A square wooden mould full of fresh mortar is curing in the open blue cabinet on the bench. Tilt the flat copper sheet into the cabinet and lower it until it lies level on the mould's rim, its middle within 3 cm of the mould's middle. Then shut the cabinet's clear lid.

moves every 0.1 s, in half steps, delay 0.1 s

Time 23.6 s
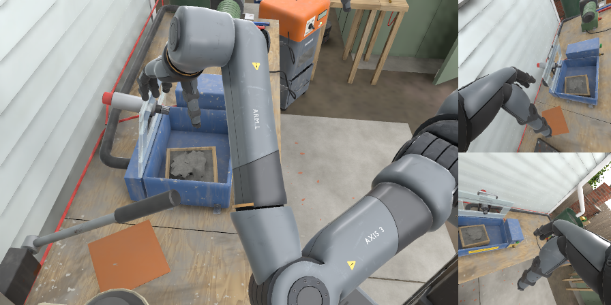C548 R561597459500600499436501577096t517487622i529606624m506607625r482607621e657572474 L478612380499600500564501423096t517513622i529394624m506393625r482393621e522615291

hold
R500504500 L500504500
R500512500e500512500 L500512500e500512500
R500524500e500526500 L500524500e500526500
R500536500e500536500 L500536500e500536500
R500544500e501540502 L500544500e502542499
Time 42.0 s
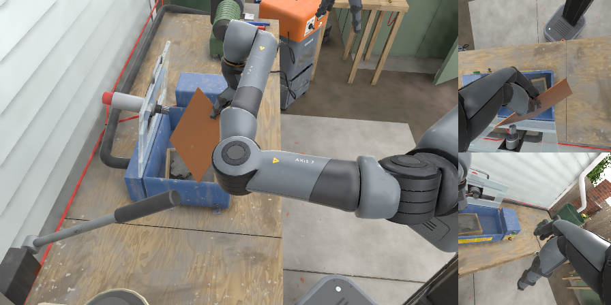C548 R576617472500600499436501577096t517487622i529606623m506607625r482607621e675595474 L496663438438570464441429462000t517461623i524448624m506447624r487447621e509627362

L503456609507488489500e547462602
L504462599507488489500
L501470582507490492500
L501478557505494497500
L499486535503496501500
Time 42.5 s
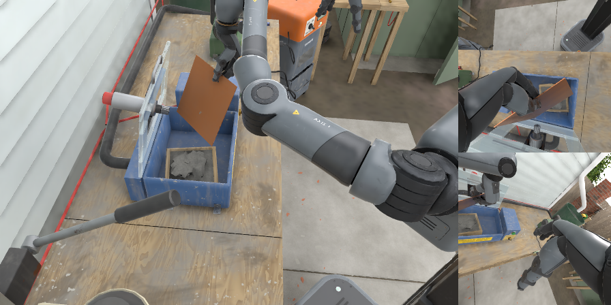C548 R577617472500600499436501577096t517487622i529606623m506607625r482607621e675595474 L497654461449577462438437453000t517461623i524448624m506447624r487447621e521619384

L497494515
hold
hold
hold
L500500500
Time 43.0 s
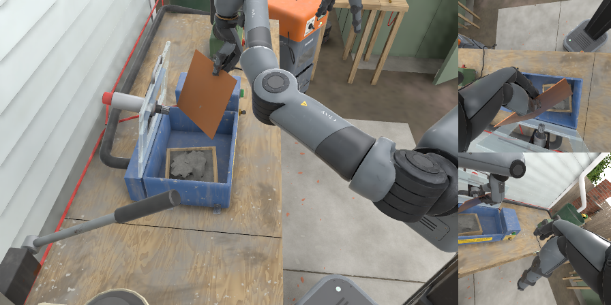C548 R576617472500600499436501577096t517487622i529606623m506607625r482607621e675595474 L497653464449577462439437452000t517461623i524448624m506447624r487447621e526617390

R502506499e500506500 L500506500e500506500
R502518499e500520500 L502518499e500518500
R500532500e500534500 L502532499t504480492i499510496m500505498e500532500
R500542500e500542500 L500540500e500540500
R500552500e503544501 L500550500e499546498
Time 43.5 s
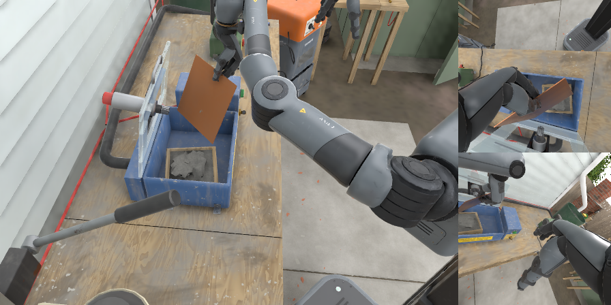C548 R577622472500600499436501577096t517487622i529606623m506607625r482607621e675599474 L497658464449577462439437452000t517461623i524448624m506447624r487447621e526621390

R500552500e503544501 L500550500500500500500e499546498
R502542499e500542500 L500542500e500542500
R502538499e500540500 L502538499e500540500
R502538499e500538500 L502536499e500538500
R502536499e500538500 L502534499e500536500
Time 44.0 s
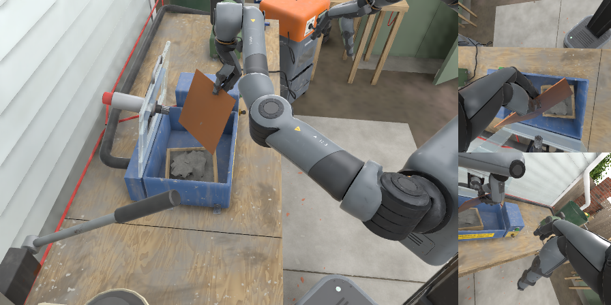C548 R577636472500600499436501577096t517487622i529606623m506607625r482607621e676613475 L497672464449578462439437452000t517461623i524448624m506447624r487447621e526635390

R500536500e500538500 L502534499e500538500
R500534500e499536498 L500534500e500538500
R502540499e500540500 L500540500e500540500
R502538499e500540500 L502538499e500538500
R500538500e498540501 L502536499e500538500
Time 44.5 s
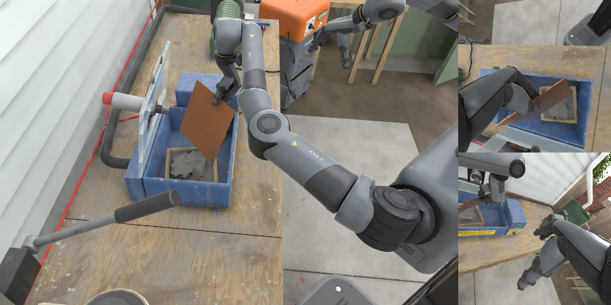C548 R577647472500600499436501577096t517487622i529606623m506607625r482607621e676624475 L497683464450578462439437452000t517461623i524448624m506447624r487447621e526646390

R500532500e497536499 L500530500e500534500
R501522497e497532499 L500522500e503530501
R501508497
hold
hold
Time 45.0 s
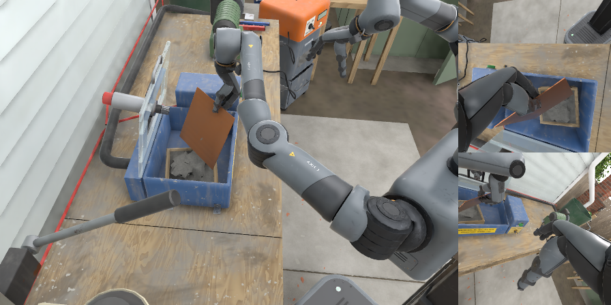C548 R576652472500600499436501577096t517487622i529606623m506607625r482607621e675630474 L496688464450578462439437452000t517461623i524448624m506447624r487447621e527651390

hold
L502500499
hold
L498500497500494500500
L494502494500486500500
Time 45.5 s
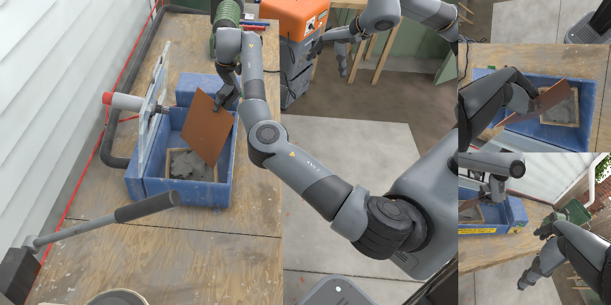C548 R576652472500600499436501577096t517487622i529606623m506607625r482607621e675630475 L497688464450578461440437451000t517461623i524448624m506447624r487447621e526651390

L490506490501474502500
L486508487501464502500
L481510483501460502500
L475510480501456502500
L471510477501456502500
